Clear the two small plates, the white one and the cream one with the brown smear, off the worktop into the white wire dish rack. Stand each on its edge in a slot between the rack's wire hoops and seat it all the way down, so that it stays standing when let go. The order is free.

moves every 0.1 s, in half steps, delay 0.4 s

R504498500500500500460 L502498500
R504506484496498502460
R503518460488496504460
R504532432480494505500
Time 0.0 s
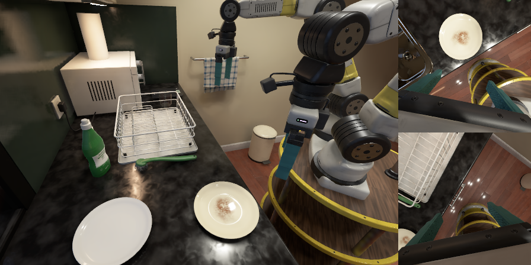C533 R524566457500600500546500589110e612498451 L550575332500600500546500589110e634486348

R504542410472490509500
R505546398470490511500
R507546394468490509500 L504498502
R507548392468488509460
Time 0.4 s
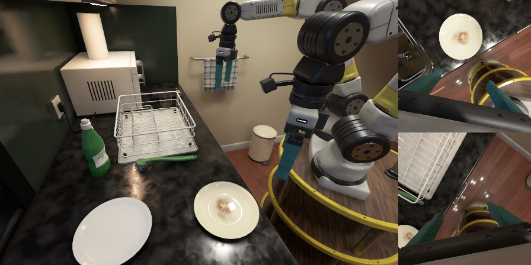C533 R524570448498600492544508590110e614497451 L550575332500600500546500589110e634486348

R505548394468488511460
R505546394466490511467
R507544394466490509500
R507546394468490509500
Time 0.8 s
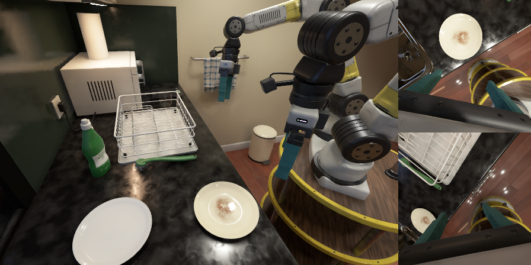C533 R524581425492595469535531588068e615496452 L550575332500600500546500589110e634486348

R507546394468490511500
R507548398468488511500
R505550400468488511500
R503552404468490509500
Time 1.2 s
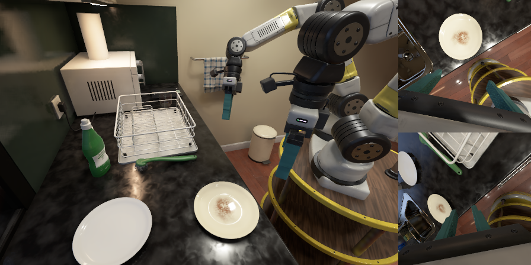C533 R524591402489584447525554580035e611499455 L550575332500600500546500589110e634486348

R502556410470492509500
R502552428476492507500
R501542450482494506500
R501524472488498506500
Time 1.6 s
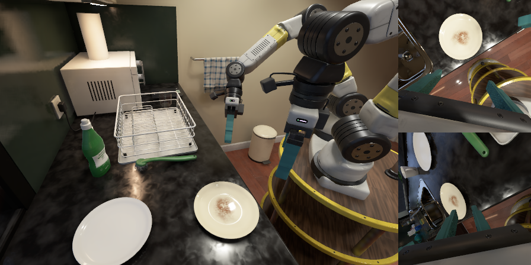C533 R524603380489569428514573567035e600509460 L550575332500600500546500589110e634486348

R502508490
hold
hold
hold
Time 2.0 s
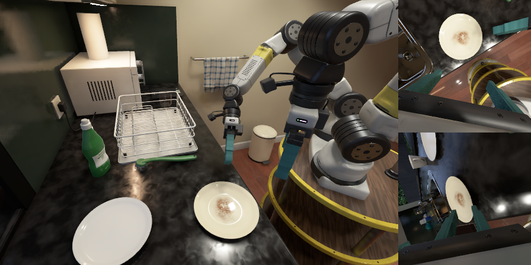C533 R524612368489558419508582557035e590522465 L550575332500600500546500589110e634486348

hold
hold
R504498502
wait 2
R504500500
R502508494
R502516488
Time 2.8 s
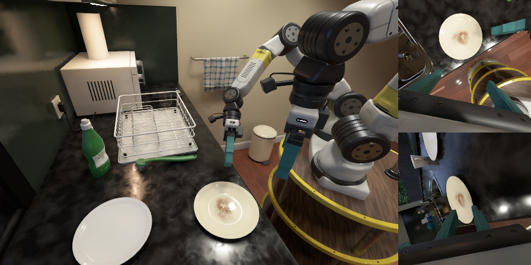C533 R524612368489557419508582557035e589522466 L550575332500600500546500589110e634486348

R500526482
R501532478
R499538476500500500500
R499536476
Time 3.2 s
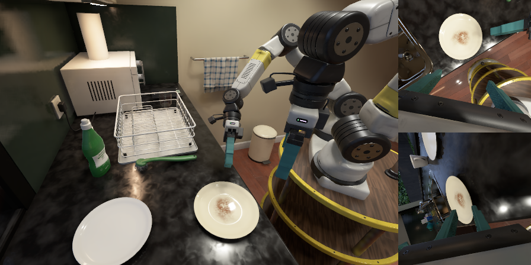C533 R524614366489557419508582557035e588524466 L550575332500600500546500589110e634486348

R499524472
R501510470
R501502472
R499498478
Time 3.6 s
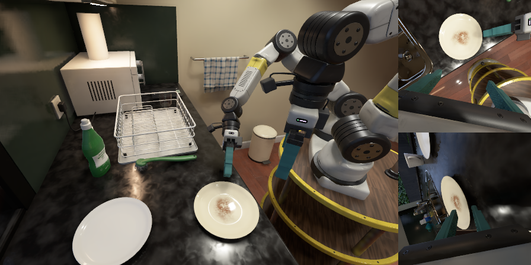C533 R523622361489557419508582557035e583530463 L550575332500600500546500589110e634486348

R500498486
R502498490
hold
hold
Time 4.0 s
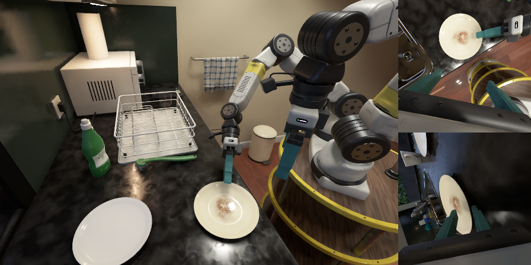C533 R523624355489557419508582557035e580532460 L550575332500600500546500589110e634486348

hold
hold
hold
R502496500
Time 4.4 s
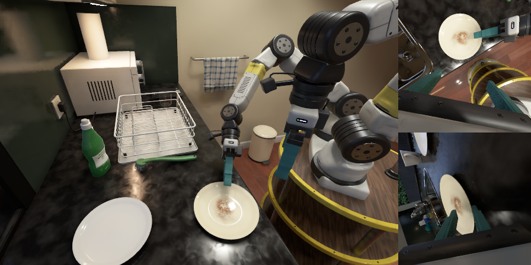C533 R522624353489557419508582557036e580532459 L550575332500600500546500589110e634486348

hold
hold
hold
R504498500500500500464
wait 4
R502498502
hold
hold
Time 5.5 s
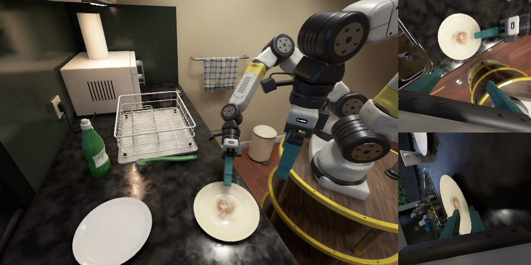C533 R523624353489557419508582557003e580532458 L550575332500600500546500589110e634486348

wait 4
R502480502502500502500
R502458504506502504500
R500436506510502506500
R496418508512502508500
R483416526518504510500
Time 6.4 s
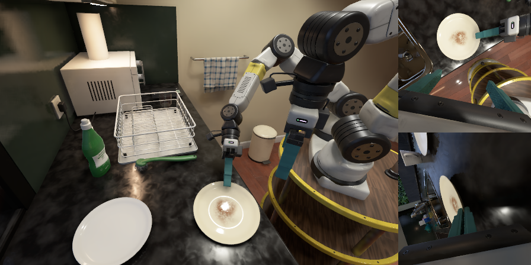C533 R522623353489558419507582557003e581531458 L550575332500600500546500589110e634486348

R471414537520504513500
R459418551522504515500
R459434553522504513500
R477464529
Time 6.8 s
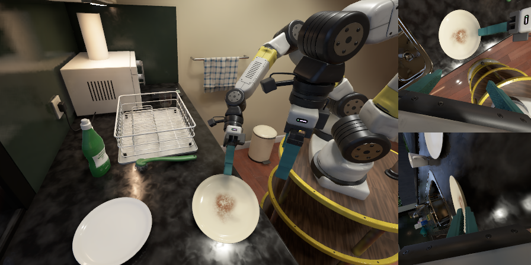C533 R520607356484565426504575565001e591515451 L550575332500600500546500589110e634486348

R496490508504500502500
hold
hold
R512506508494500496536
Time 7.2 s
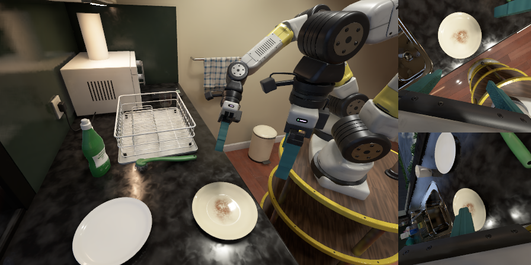C533 R513593365477573436500566575000e600506445 L550575332500600500546500589110e634486348

R524518517488498494500
R533534523480496489500
R539546521476494485500
R538556511474496485500
R530562497478496487500
